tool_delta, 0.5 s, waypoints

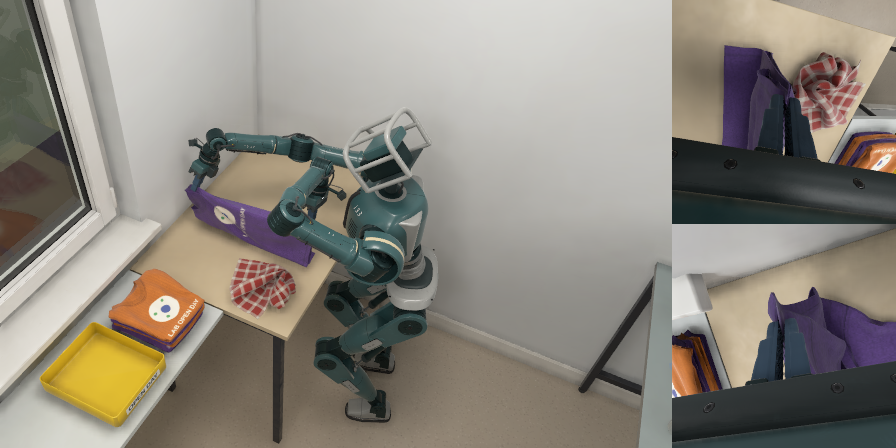R -388 1460 1624, -39 91 -14, 40 30 86, 4. L 20 1459 1468, -13 95 -28, -40 -31 -86, 4. Base. Camera 1649, 5 70 71, 100 -7 0

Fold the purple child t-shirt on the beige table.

R496532509499500500502 L501469509501500500502 B500500500
